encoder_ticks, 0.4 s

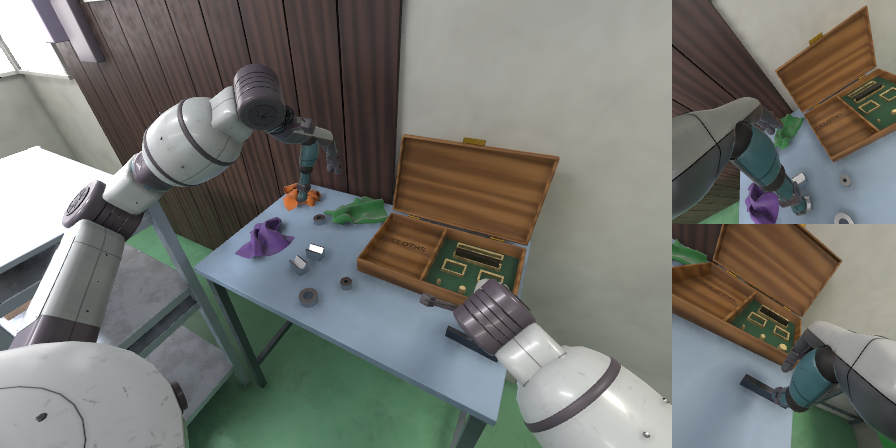R joints 108 58 -63 125 -130 88 -114, 720 -222 943, 11 -1 -99, 99 -10 11, 17, tips 22 31 153, 23 84 155, 9 54 93. L joints 137 47 -68 103 74 -97 52, 764 192 1180, 0 0 -100, -100 0 0, 119, tips 22 14 152, 30 -130 154, 6 -130 154. Torso joints 298. Base. Camera 239 -205 1554, 65 45 -61, 52 -85 -8
3282,2713,1326,3475,565,3049,751,17,22,31,153,23,84,155,9,54,93,3608,2582,1275,3222,2892,947,2640,119,22,14,152,30,-130,154,6,-130,154,298,0,0,2048

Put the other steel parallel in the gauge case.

3255,2718,1313,3480,537,3029,762,17,22,31,153,23,84,155,9,54,93,3608,2582,1275,3222,2892,947,2640,119,22,14,152,30,-130,154,6,-130,154,298,0,0,2048
